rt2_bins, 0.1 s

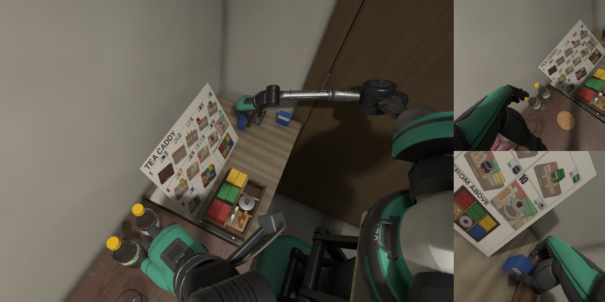R 555 -441 79, 1 -25 -97, 100 4 0, 15, tips 15 25 124, 15 67 125, 6 43 70, -10 41 62, -21 40 56. L 430 204 401, 0 0 -100, -96 27 0, 96, tips 15 12 123, 21 -106 124, 4 -106 125, -13 -107 122, -28 -104 102. Base. Camera 346 254 848, 21 -53 -82, -90 -42 4

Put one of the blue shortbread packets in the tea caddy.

0 119 143 134 128 128 127 254 128 128 128 128 128 128 128 128 127 128 128 127 128 128 128 128 128 128 128 128 128 0 128 128 128 128 128 128 128 128 128 128 128 128 128 128 128 128 128 128
